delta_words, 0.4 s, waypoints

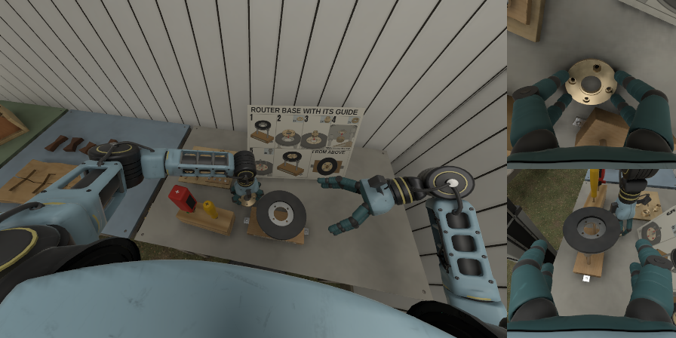R 202 430 164, -82 57 0, 0 0 100, 112, tips 19 -66 131, 19 66 131, -19 66 131, -19 -66 131. L -26 632 277, 0 100 0, 97 0 25, 58, tips 19 37 131, 19 -37 131, -19 -37 131, -19 37 131. Base. Head 10 57. Camera 652, 0 84 54, 100 0 0

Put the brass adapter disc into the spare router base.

R right 0 tipaway 0i500500500 L down 1 tipaway 0 close 10t500494500i500508499m500508499r500492500 B500500500 E499500
